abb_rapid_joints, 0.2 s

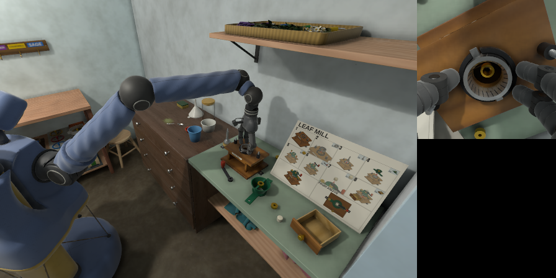R joints -1 135 -45 62 -74 61 34, 317 -1063 112, 3 2 -100, 95 31 3, 63, tips 0 -43 176, 15 43 178, -15 43 178. Torso joints 271. Base. Camera -509 -1015 699, 82 14 -56, 16 -99 -2
MoveAbsJ [-1.1,134.5,-44.8,61.8,-74.2,60.9,34.4], vmax, fine, tool0;
g_MoveTo 63.4;
Set_thumb [0.0,-42.9,176.1];
Set_index [15.2,43.1,177.7];
Set_middle [-15.2,43.0,177.7];
Set_torso [271.4];
Set_base [0.0,0.0,0.0];

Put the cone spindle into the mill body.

MoveAbsJ [-2.0,135.3,-45.4,61.4,-73.6,62.4,34.3], vmax, fine, tool0;
g_MoveTo 63.3;
Set_thumb [0.0,-42.9,176.2];
Set_index [15.2,42.5,177.8];
Set_middle [-15.2,42.5,178.6];
